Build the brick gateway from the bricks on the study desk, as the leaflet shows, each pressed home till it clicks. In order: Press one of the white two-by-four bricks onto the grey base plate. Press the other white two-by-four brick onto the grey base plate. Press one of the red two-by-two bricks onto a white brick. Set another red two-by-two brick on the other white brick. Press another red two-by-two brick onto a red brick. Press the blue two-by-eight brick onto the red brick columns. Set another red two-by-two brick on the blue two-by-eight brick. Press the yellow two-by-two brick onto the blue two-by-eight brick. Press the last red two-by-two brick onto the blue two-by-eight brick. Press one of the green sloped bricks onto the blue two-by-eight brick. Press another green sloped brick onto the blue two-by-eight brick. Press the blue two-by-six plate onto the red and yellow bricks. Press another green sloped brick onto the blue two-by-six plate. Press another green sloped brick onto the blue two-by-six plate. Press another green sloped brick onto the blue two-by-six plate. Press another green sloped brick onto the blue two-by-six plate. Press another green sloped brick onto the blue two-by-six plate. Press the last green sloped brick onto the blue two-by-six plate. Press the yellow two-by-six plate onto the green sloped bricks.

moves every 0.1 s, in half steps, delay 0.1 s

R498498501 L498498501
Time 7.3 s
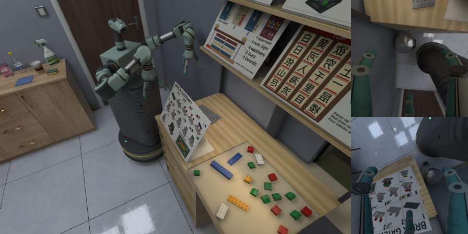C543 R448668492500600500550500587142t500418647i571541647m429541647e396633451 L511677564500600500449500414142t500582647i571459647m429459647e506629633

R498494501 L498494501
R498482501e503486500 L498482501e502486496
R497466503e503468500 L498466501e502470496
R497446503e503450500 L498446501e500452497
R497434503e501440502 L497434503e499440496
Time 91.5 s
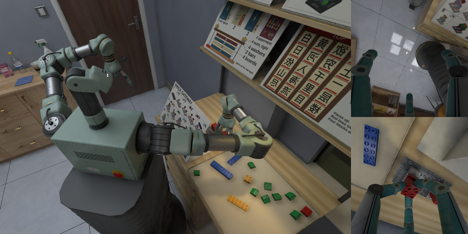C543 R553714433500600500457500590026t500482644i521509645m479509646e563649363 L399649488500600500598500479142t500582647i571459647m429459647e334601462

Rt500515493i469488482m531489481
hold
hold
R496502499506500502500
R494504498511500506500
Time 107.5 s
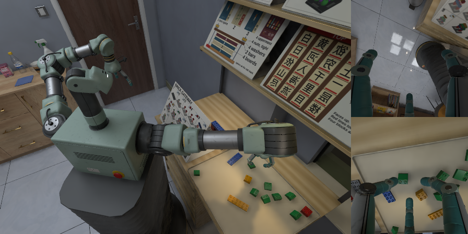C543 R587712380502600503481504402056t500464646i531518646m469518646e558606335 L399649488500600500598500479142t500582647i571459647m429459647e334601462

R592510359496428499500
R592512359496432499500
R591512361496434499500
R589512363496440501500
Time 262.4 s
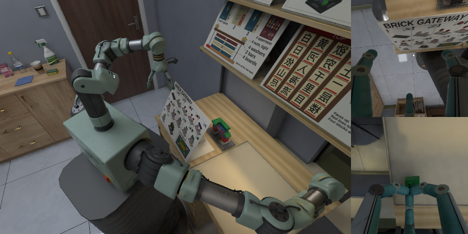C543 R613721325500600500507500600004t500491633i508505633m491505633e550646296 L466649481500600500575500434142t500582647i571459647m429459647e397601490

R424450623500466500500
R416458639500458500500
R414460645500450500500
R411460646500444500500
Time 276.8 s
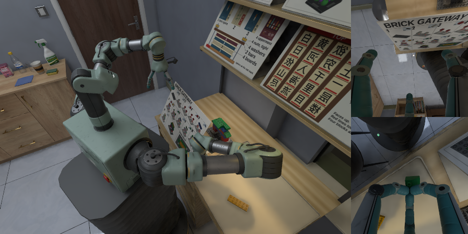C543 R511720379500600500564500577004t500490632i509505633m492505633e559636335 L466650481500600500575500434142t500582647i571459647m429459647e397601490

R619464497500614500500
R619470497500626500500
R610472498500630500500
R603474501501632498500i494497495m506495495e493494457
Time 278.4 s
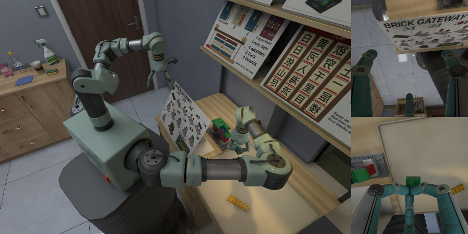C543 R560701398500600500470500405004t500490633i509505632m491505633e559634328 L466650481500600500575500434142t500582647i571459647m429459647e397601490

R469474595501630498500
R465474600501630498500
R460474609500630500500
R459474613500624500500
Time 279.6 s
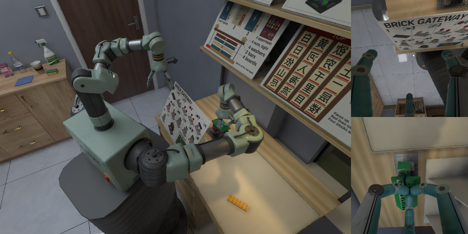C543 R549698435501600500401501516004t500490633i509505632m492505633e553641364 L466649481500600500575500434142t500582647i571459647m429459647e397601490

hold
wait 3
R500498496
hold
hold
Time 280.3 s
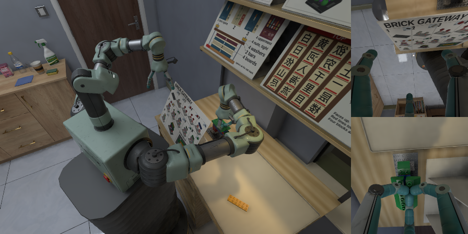C543 R549699435500600500401500516004t500490633i509505632m492505633e553641364 L466650481500600500575500434142t500582647i571459647m429459647e397601490

hold
R500498504497498490500
R501502509496494483500
R498502510496494483500
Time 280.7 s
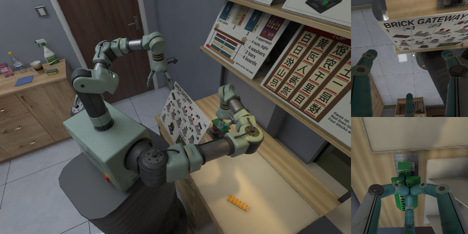C543 R549699435502600500401502515004t500490633i509505632m492505633e553641364 L466649481500600500575500434142t500582647i571459647m429459647e397601489

R498502506
R500502500
R499502497
R499504497
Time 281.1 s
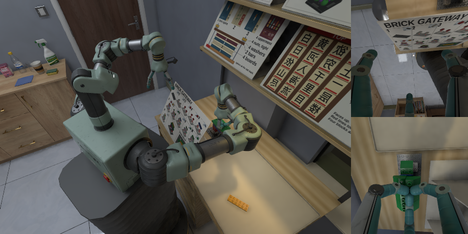C543 R549700436508600498401508513004t500490633i509505632m492505632e552640367 L466650481500600500575500434142t500582647i571459647m429459647e397601490

hold
R499502497
hold
hold
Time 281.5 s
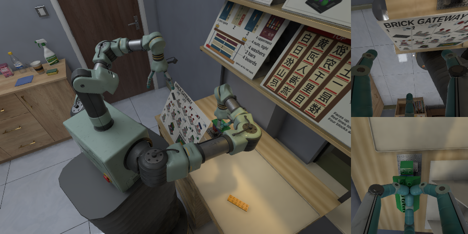C543 R549700436508600498401508513004t500490633i509505632m492505632e552641367 L466649481500600500575500434142t500582647i571459647m429459647e397601490

R499498497t500502499i498498499m502499499
Rt500500501i499500500m500500501
R499496497t500498500i501501500m499501500
Rt500497500i503502500m497502500
R499490497t500495500i504502500m496502500
R499482497i503501500
Rm498501500
Rm499501500
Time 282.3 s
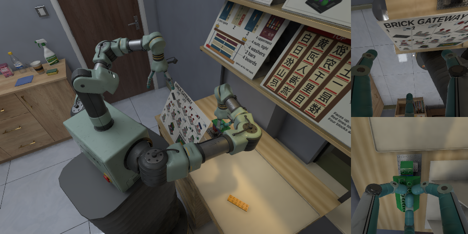C543 R549699436508600498401508513012t500486633i512507632m488506633e552640366 L466650481500600500575500434142t500582647i571459647m429459647e397601490

hold
Ri500501500
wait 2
R502496490503500510500t500506500i496498501m504498500
R506498485504500517500
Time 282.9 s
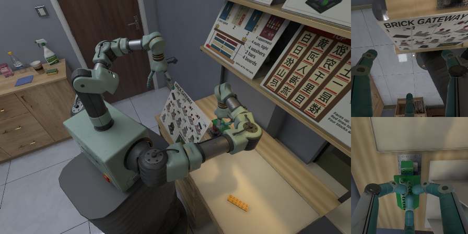C543 R549698436508600498401508513013t500485633i512508632m487507633e552639366 L466650481500600500575500434142t500582647i571459647m429459647e397601489

R508498484504500517500t500505500i496497500m504497500
Rt500505500i495497500m505497500
R500502494t500505500i495497500
R497508497i495497500m505498500
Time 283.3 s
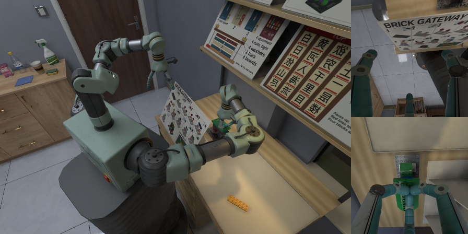C543 R550698434500600500401500513001t500492633i507505633m492504633e553641363 L466649481500600500575500434142t500582647i571459647m429459647e397601490

R496514499t500506495i492495494m508495494
R498518499t500514489i483490484m517490484
R499522497t500521482i475486473m525486473
R499522497t500522481i474485471m526485471
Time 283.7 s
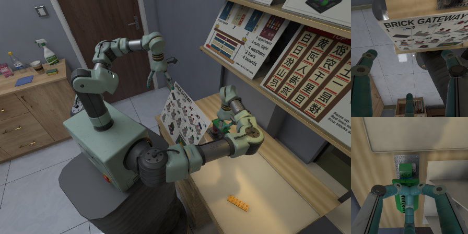C543 R550700434500600500401500513000t500495632i505504633m494504632e553642363 L466649481500600500575500434142t500582647i571459647m429459647e397601490

R499516497m525485473
Rt500520483
hold
hold
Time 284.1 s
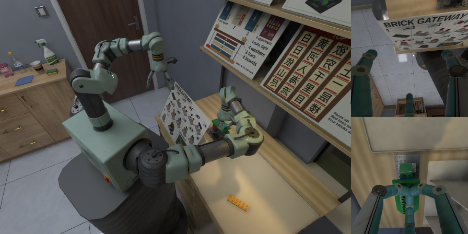C543 R550701434500600501401500513000t500495632i505504632m495504632e553642363 L466649481500600500575500434142t500582647i571459647m429459647e397601490

R499500497t500516485i479487477m521487477
R498486495498498499500t500501495i494496491m506496491
R497478480498492499500t500481500i514507499m486507499
R496472460500482500500t500476502i522512501m479512501
R494480422500460500500t500478504
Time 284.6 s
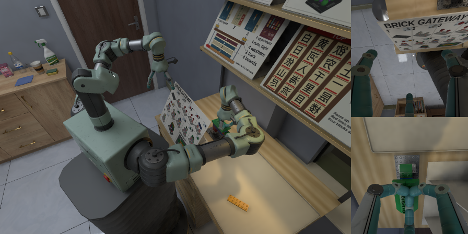C543 R550699433500600500401500511010t500485631i510506630m490506629e553641363 L466650481500600499575500434142t500582647i571459647m429459647e397601490

R491494389500436500500
R492512366500408500500
R494526356500388500500t500499500
R493536358499374502500t500500498
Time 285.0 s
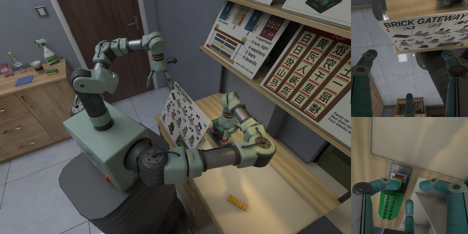C543 R549699416501600500404501474046t500469634i527515633m474515632e557639348 L466649481500600500575500434142t500582647i571459647m429459647e397601490

R491538363499370502500
R490538370499368502500
R491536374500368500500
R490536376500368500500
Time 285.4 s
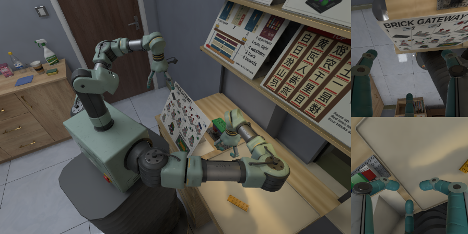C543 R549705394500600500445500416046t500469632i527515633m473515632e559638327 L466649481500600500575500434142t500582647i571459647m429459647e397601490

R491538374500368500500
R492538372498366499500
R491540368498368499500
R491540363500374500500
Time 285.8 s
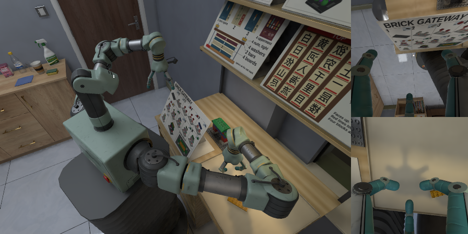C543 R548712374500600500516500401046t500469632i527515633m473515632e556637308 L466649481500600500575500434142t500582647i571459647m429459647e397601490

R490542361500382500500
R490538372500402500500
R491534389500424500500
R493534424500452500500
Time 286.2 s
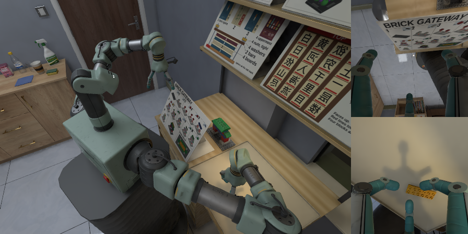C543 R547719352500600501571500430046t500469632i527515633m473515632e548635288 L466649480500600500575500434142t500582647i571459647m429459647e397601490

R497536454498474499500
R497528480
hold
hold
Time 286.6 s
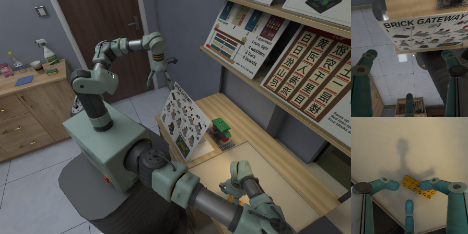C543 R546725344500600500582500442046t500469632i527515633m473515632e543635281 L466649481500600500575500434142t500582647i571459647m429459647e397601490

hold
hold
hold
hold
R497496501
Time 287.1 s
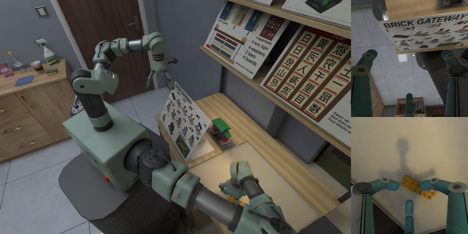C543 R546725344500600500582500442046t500469632i527515633m473515632e543635281 L466649481500600500575500434142t500582647i571459647m429459647e397601490

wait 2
R497514501
R497530501
R498540499
R498538499
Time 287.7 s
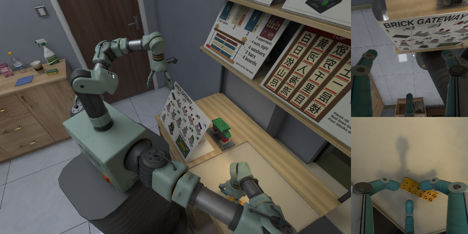C543 R546728344500600500582500442046t500469632i527515633m473515632e544636282 L466649481500600500575500434142t500582647i571459647m429459647e397601490

R498526499
hold
hold
hold
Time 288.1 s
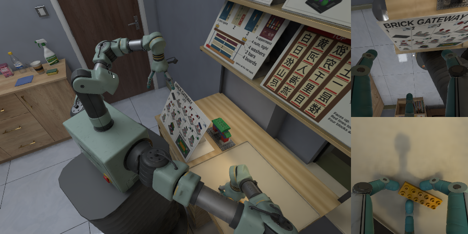C543 R546732344500600500582500442046t500469632i527515633m473515632e545637284 L466649481500600500575500434142t500582647i571459647m429459647e397601490

hold
Rt500504500i496498500m504498500
hold
Ri496498500m504498500
Rt500505500i496498500m504498500
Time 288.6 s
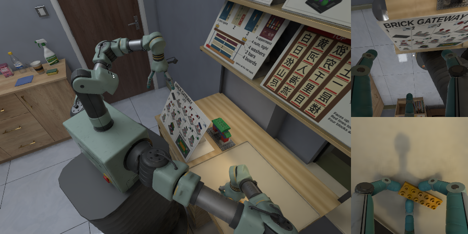C543 R546732344500600500582500442039t500472632i524514633m476514632e545637284 L466649481500600500575500434142t500582647i571459647m429459647e397601490

Ri496498500m504498500
Rt500504500i499500500m500500501
Rt500499500i498499499m502499499
Rt500501499i495497497m505497497
Rt500502498i493496496m507496496
Rt500503498
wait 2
R497488501
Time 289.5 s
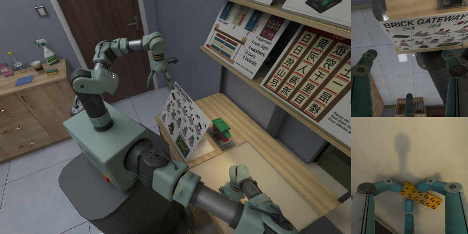C543 R546732344500600500582500442034t500475632i523512632m478512633e545637284 L466649481500600500575500434142t500582647i571459647m429459647e397601490

R497470501
R498448510500506500500
R498430527500514500500m507498496
R500424556500540500500
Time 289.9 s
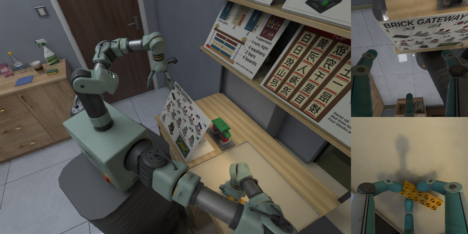C543 R546728345500600500581500441034t500476632i523512632m478511632e545637283 L466649481500600500575500434142t500582647i571459647m429459647e397601490

R503430591500574500500i493498496e541496572
R505440615500606500500e552498597
R506450622500624500500m507499497e553502613
R505456615500632500500e544504607
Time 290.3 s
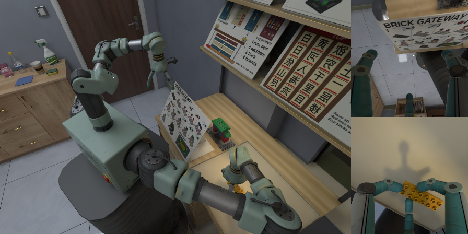C543 R547717359500600500550500413034t500476632i523512632m478511632e549636290 L466649481500600500575500434142t500582647i571459647m429459647e397601490

R502460606500634500500i492499497e536504600
R500460599500634500500
R500462594500634500500
R503464593501634498500m508499496
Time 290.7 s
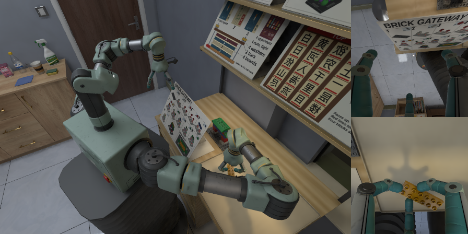C543 R548711377500600500478500402033t500476631i523512632m478512632e556636307 L466650481500600500575500434142t500582647i571459647m429459647e397601490

R503466591501634498500
R503466591501634498500t500501500
R501464591500636500500i492498496
R501464591500636500500
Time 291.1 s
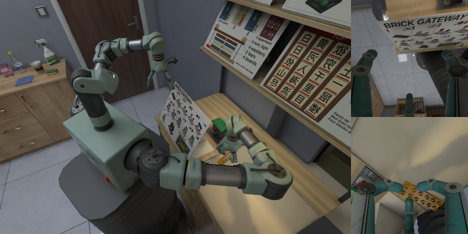C543 R549706392500600500418500443033t500476631i523512632m479512632e558638320 L466649481500600500575500434142t500582647i571459647m429459647e397601490

R501464591500634500500
R502464595501634498500
R502462600503634499500
R504464607503634499500
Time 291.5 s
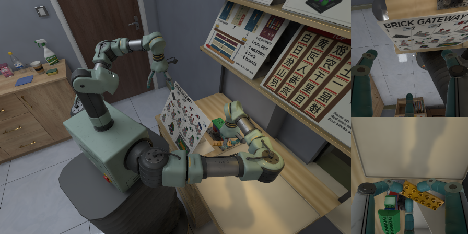C543 R550700407500600500401500515033t500476632i523512632m479512632e559640335 L466649481500600500575500434142t500582647i571459647m429459647e397601490

R503466615502632501500i491498496
R504474617500620500500
R502484612500604500500
R501498591500576500500
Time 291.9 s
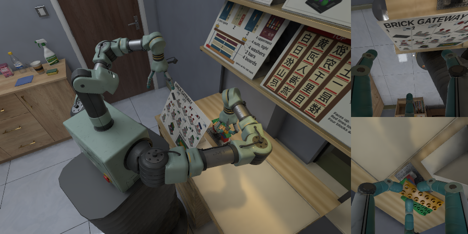C543 R551696425500600500435500576033t500476632i523512632m479512632e556642353 L466649481500600500575500434142t500582647i571459647m429459647e397601490

R500516560501544498500
R501522530501520498500
R500518511i491499496
hold
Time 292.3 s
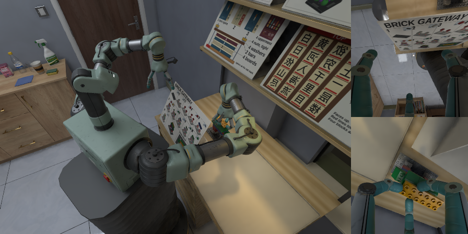C543 R551698436500600500458500591033t500476632i523512632m478512632e552644365 L466650481500600500575500434142t500582647i571459647m429459647e397601490

Rt500499500
Rm508499496
Rt500502499i493497497m506497497
hold
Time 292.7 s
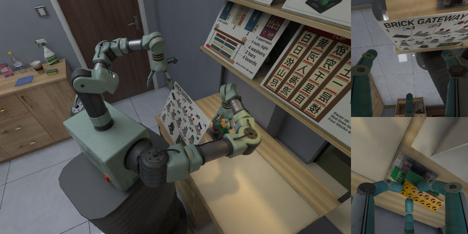C543 R551699436501600500458500591033t500476631i523512632m478511632e552645365 L466649481500600500575500434142t500582647i571459647m429459647e397601490

Rt500502499
hold
R500498496
hold
Rm507498497
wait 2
R501498498494500500500
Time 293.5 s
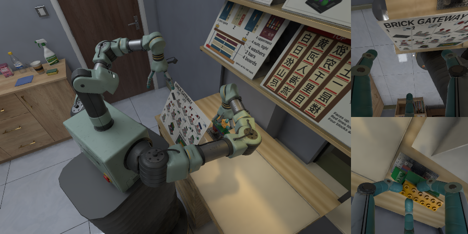C543 R551699436501600500458500591033t500476632i523512632m478511632e552645365 L466650481500600500575500434142t500582647i571459647m429459647e397601490

R501500498486500497500
R501500498
R498500499
R499502497496500499500
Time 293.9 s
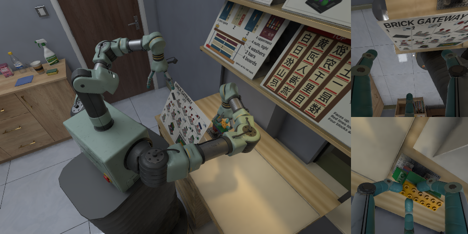C543 R552699435502600495458505591033t500476632i523512632m478511632e551644368 L466649481500600500575500434142t500582647i571459647m429459647e397601490

R499502497
R499502497
R499502497
hold
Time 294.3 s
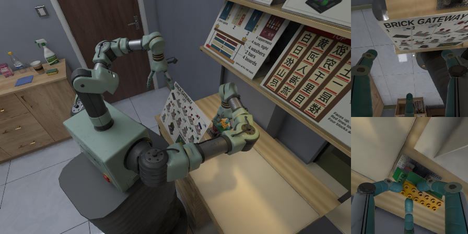C543 R552700435502600493458507590033t500476632i523512632m478511632e551643368 L466650481500600500575500434142t500582647i571459647m429459647e397601490

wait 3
Ri495498498m505498498
Rt500501499i498499499m502499499
R498496499t500499500i501500500m499500500
Rt500498500i502501500m498501500
R498484499t500496500i503502500m497502500
R499476497t500495500i504503500m496503500
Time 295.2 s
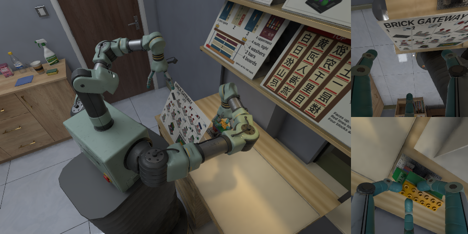C543 R552700435502600493458507590036t500475631i524512632m477511632e551644369 L466650481500600500575500434142t500582647i571459647m429459647e397601490

R499476497m496503500
R499484497t500497501
Rm499502500
Ri500501500
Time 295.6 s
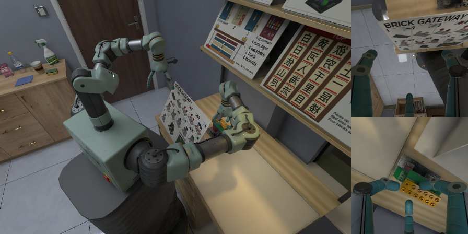C543 R552697435502600493458507590045t500470632i527515633m473514632e551642368 L466649481500600500575500434142t500582647i571459647m429459647e397601490

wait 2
R492496510504500501500t500503500i496498500m504498500
R485498522507500503500
R481498533512500502500t500503500i496498500m504498500
R480498535512500502500t500505500i496498500m504498500
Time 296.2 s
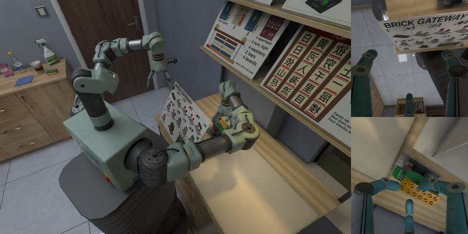C543 R551697437501600495458505591041t500471632i525514633m476514632e551642369 L466649481500600500575500434142t500582647i571459647m429459647e397601490

R485498527t500505500i496498500m504498500
Rt500504500i496498500m504498500
Rt500503500i496498500m504498500
Rt500503500i496498500m504497500
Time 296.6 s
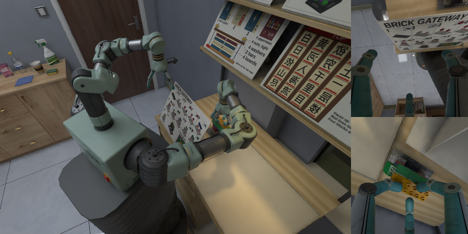C543 R549697442500600500458501591031t500476632i520512633m480512632e549644371 L466650481500600500575500434142t500582647i571459647m429459647e397601490

Rt500503500i496497500m504497500
Rt500504500i496497500m504497500
Rt500504500i496497500m504498500
Rt500504500i495498500m504498500
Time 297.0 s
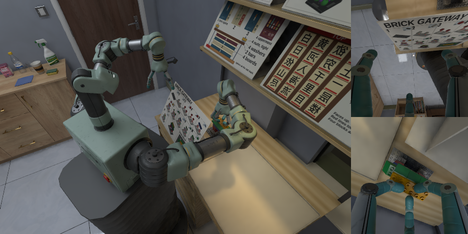C543 R549697442500600500458500591021t500480633i516509633m485509632e549644371 L466649481500600500575500434142t500582647i571459647m429459647e397601490

Rt500504500i495498500m504498500
Rt500504500i495498500m504498500
R499502497t500504500i496497500m504498500
R499508497t500505500i496497500m504498500
